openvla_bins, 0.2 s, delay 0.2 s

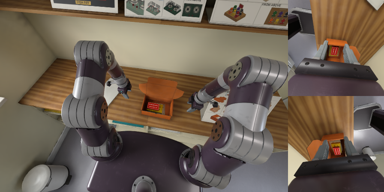R 305 71 759, -10 43 90, -21 87 -45, 50. L -115 -18 816, 14 48 87, 21 -87 45, 50. Base. Head 12 58. Camera 907, 0 -54 -84

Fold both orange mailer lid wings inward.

135 104 146 126 127 129 136 136 108 145 126 127 129 137 128 128 128 128 128
